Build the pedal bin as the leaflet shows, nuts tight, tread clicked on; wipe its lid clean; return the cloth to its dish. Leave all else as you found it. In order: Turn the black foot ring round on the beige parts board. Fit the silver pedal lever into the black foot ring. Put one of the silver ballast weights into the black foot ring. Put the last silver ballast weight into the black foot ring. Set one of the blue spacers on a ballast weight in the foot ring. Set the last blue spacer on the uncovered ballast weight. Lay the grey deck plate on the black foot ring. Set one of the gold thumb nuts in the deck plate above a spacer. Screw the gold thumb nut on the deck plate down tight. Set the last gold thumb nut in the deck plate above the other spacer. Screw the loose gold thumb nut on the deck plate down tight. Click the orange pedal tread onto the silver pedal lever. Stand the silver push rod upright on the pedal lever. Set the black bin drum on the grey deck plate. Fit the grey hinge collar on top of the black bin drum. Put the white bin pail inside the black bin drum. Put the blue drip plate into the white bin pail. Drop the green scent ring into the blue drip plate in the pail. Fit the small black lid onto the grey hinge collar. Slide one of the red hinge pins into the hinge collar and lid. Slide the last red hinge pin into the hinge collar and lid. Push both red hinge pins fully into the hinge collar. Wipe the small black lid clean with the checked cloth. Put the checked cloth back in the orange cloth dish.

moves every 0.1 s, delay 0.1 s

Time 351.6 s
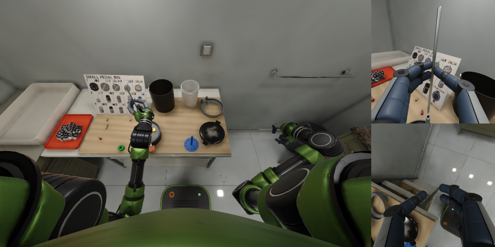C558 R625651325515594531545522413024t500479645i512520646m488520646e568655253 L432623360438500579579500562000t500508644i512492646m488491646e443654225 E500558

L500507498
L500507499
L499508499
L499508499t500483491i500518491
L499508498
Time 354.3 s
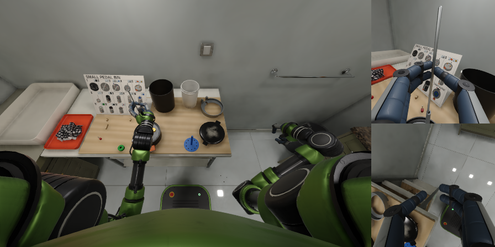C558 R625651325515594531545522413024t500479645i512520646m488520646e568655253 L432628360438500579579500562000t500508644i512492646m488491646e442653223 E500558

L499501499
L499502498
Lt500483492m500518491
L500502498
L500502499
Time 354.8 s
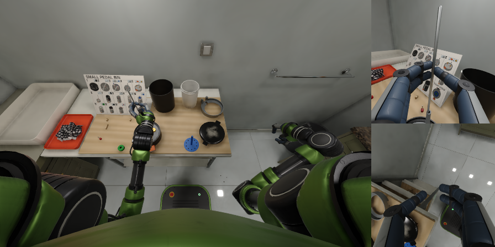C558 R625651325515594531545522413024t500479645i512520646m488520646e568655253 L432629360438499579579499562000t500508644i512492646m488492646e442653223 E500558

L499501500
L498500500
L497499501
L498499500
L499498501
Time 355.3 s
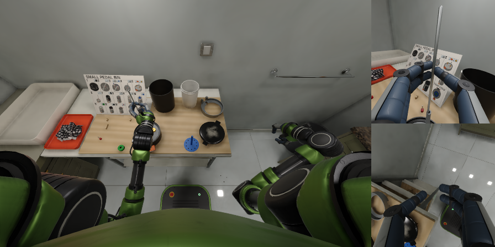C558 R625651325515594531545522413024t500479645i512520646m488520646e568655253 L431629360438499579579499562000t500509645i512492646m488492646e442653223 E500558

hold
hold
L500497499
L501497499
L501498499
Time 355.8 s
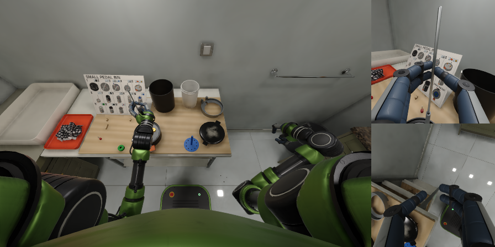C558 R625651325515594531545522413024t500479645i512520646m488520646e568655253 L431628361438500579579500562000t500509645i512492646m488492646e443654224 E500558

L500500499
hold
L499501499
L499501498
L499502498
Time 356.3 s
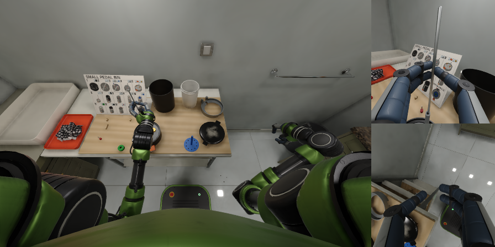C558 R625651325515594531545522413024t500479645i512520646m488520646e568655253 L432628361438500579579500562000t500509645i512492646m488492646e443654224 E500558

hold
L500502499
hold
L499501499
L499501498
